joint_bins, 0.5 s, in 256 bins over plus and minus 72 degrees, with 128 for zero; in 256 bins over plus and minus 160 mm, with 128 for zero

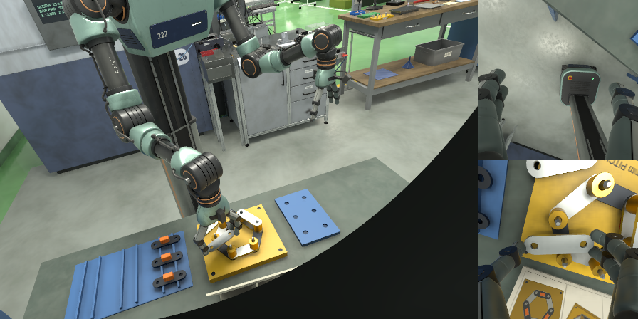R joints 16 9 74 8 -89 -86, 504 -304 71, 0 0 -100, 11 99 0, 81, tips 0 -50 146, 12 48 147, -12 47 147. L joints 18 4 97 4 -115 91, 497 260 210, 0 0 -100, 0 -100 0, 126, tips 0 75 145, 12 -74 147, -12 -74 147. Torso joints 945. Base. Camera 937 -578 680, -61 55 -58, 73 67 -14

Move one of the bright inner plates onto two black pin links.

142 121 114 121 128 164 134 128 128 128 128 128 128 128 128 128 128 128 128 128 128 128 255 128 128 128 128 128 128 128 128 128 128 128 128 128
